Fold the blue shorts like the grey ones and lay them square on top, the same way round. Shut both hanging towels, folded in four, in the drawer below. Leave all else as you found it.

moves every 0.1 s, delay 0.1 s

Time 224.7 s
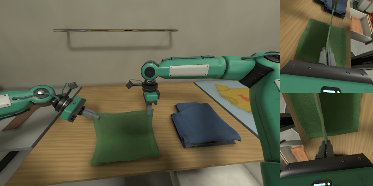C535 R508592332502598482489519598003e597532323 L448591325578562508519488403003e343541255 E494534

R499521519496500500500e490515509 L499521518497497500500
R500516513497500500500 L499515513498498500500
R501508507 L500508507
L500502502
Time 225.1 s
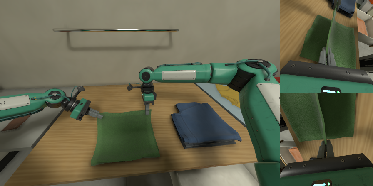C535 R508601339503597476490524597003e595537325 L447599333578562508523483404003e345543260 E494534

R501499499
hold
hold
R501502502499500500500 L501501501
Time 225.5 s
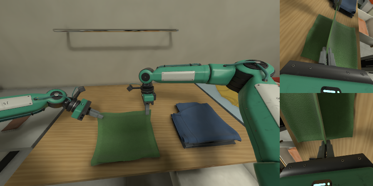C535 R508601340503597477489523597003e595537326 L447600333578562508523484404003e345543260 E494534

R501504505498500500500 L501504504499499501500
R501508508497500500500 L500508508498498501500
R501512511497500499500 L500512510497498502500
R501514513496500499500 L500514511496497502500
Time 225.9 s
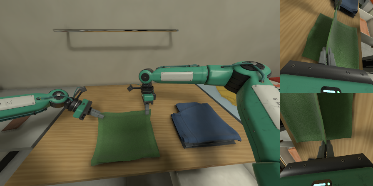C535 R508604343503596473490527596003e593540327 L447603336578563508525482405003e347543264 E494534

R501514513496500500500 L500514511497497502500
R501515512496500500500 L500514511497497503500
R500515512496500499500e488510506 L500514510496497503500
R500515511496500499500 L499515510496496503500
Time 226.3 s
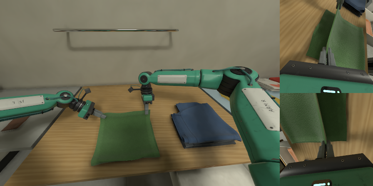C535 R507611349503594467490533594003e589545330 L447609341575566508529478407003e350543270 E494534

R500515510495500499500 L499515509496496503500
R500514508496500500500 L499513507496497503500
R500510506497500500500 L500510505497498502500
R501505503 L500505502499498501500
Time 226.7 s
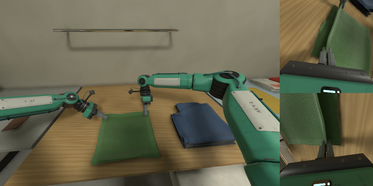C535 R507617353504592461490539591003e585551331 L446616345572569507534473410003e353543274 E494534

L500501500500499501500
hold
hold
hold
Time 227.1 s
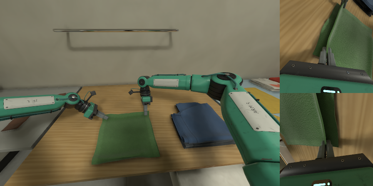C535 R507618354504592460490540591003e585551331 L446617346572569508536473410003e353543275 E494534

R501499499499500500529 L501498499500500500529
R501499499
R501499499500500500500
hold
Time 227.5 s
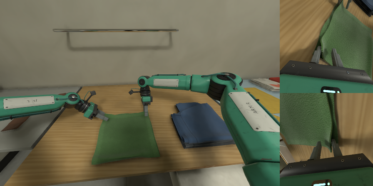C535 R507618354504591459490541591032e585551331 L446617346572569508535473410032e353543275 E494534

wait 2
R500499500 L500499500
R500496504 L497496504
R500492509 L493492508
R499488511501500500500 L491488510501501501500
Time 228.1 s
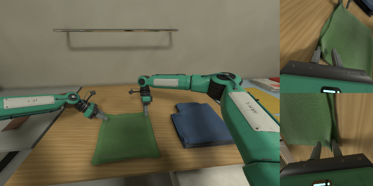C535 R507617355504591459490541591032e584551332 L445616347572569507535473410032e353543274 E494534

R499485510502500500500 L491485508502503501500
R500485506505500500500e499488498 L494484504505506503500
R501486503508500501500 L496485501508510505500
R501486501509500501500 L498485499510512506500
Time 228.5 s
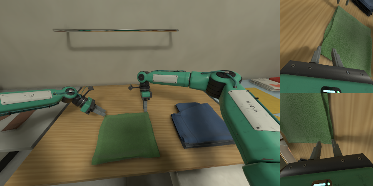C535 R506611359504593464490536593032e584546331 L442610350570571506530479407032e353541274 E494534

R501486501509500501500 L499485499510512506500
R501487502509500501500 L499486499510511506500
R500488502509500501500 L498486499510511506500
R500488501509500501500 L499487498509512506500
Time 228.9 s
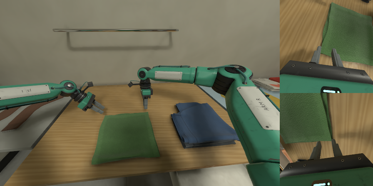C535 R506606360503597478490523597032e587541329 L441604350564577506514496401032e354537273 E494534

R500488501508500501500 L499488499509512505500
R501490501506500501500 L500490500508509504500
R501493501505500501500e503493497 L500493499505506503500
L500496499503503502500
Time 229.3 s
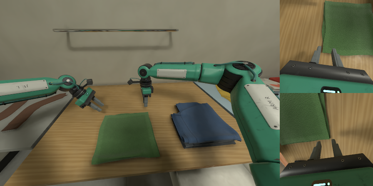C535 R506601361501599488490512599032e590537327 L440599350559580506498509400032e354535273 E494534

R501499499501500500500 L500498499501501501500e503496502
hold
hold
R502499494501503500540 L502499499503507502540
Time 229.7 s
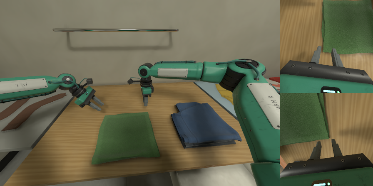C535 R506601361501600490489510599032e590537327 L440599350558581506496510401032e355534273 E494534

R502499488501506500540 L502499499507515504540
R503499483502509500540 L503498500512523506540
R504499479502511500523 L504499500514530507520
R504498477502512500500e509492494 L504499500515533508500
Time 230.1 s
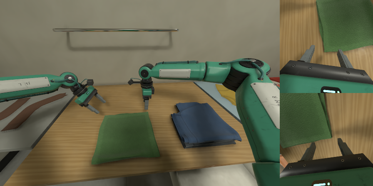C535 R507601356500600493500507600081e594535325 L441598350553585502469522407080e357534277 E494534

R504498477502512500500 L504500501516533509500
R503499477502512499500 L504499501516532509500
R503499478502512499500 L505499501516533509500e511496512
R503499478503512500500 L505500501516533508500e510495510
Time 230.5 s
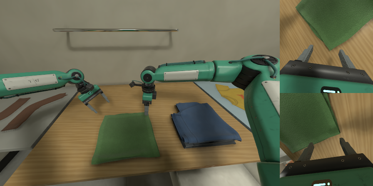C535 R508601346500600496519504598080e597531323 L442599351541591499426533441080e361533282 E494534

R503499478503512500500 L506499501515533508500
R502499479502512500500 L506499500514533507500
R502499480501513500500 L506500500512534506500
R500500479500513500500 L507500500510535505500
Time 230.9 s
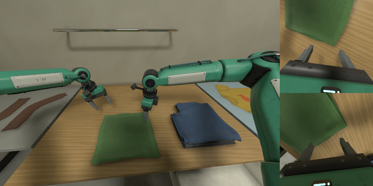C535 R509601337500600500537500593080e599528320 L444599352530595501405530493080e364533285 E494534

R498500478500513500500e497492498 L508500500508536505500
R496500478500513500500e494491499 L508500499507537504500
R495501478499513500500e493493500 L508500499507537504500
R493501479499512500500e491496502 L509500500507536504500
